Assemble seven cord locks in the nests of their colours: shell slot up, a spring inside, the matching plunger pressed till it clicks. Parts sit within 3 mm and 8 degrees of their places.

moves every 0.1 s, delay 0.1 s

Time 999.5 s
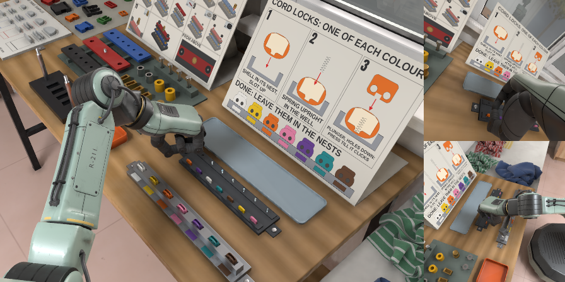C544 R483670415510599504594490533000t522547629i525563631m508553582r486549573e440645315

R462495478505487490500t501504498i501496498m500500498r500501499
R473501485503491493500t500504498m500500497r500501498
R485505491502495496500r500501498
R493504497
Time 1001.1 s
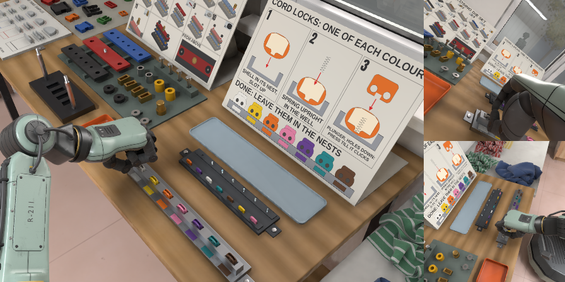C544 R461669407526595517580469552000t522547629i525563631m508553581r486550572e432653297

R500503499
R500502499
R499501499
hold
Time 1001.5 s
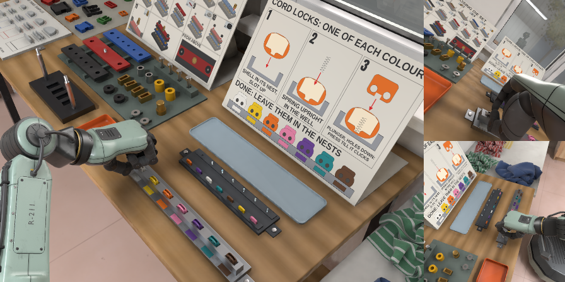C544 R461670407526595517580469552000t522547629i525563631m508553581r486550572e432653296

R499500499
R499500499499500501500
R500500500497500505500
R502500502494500509500
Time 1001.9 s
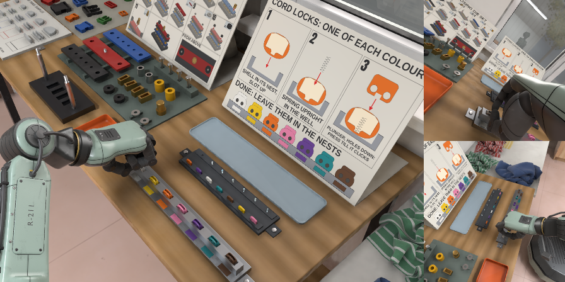C544 R460671406526595516580470552000t522547629i525563631m508553581r486550572e432653296

R503501502492500511500
R503501502492500512500m500500501r500500501
R503501502493500512500
R503501501493500511500
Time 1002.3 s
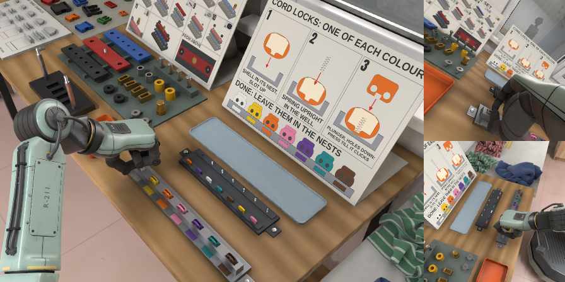C544 R461671406510599506583488554000t522547629i525563631m508553581r486550573e434651303

R502502501496500507500t501503498
R501502501
R500501500
hold
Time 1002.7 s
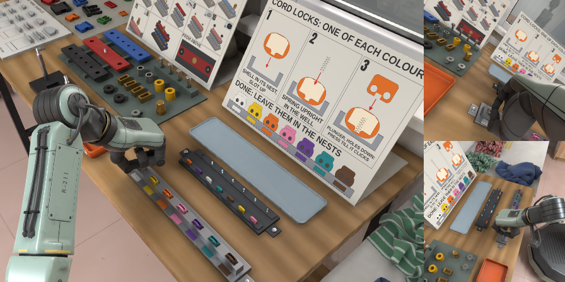C544 R461672407500600500584500554000t522547629i525563631m508553582r486550573e436649307

hold
hold
hold
hold
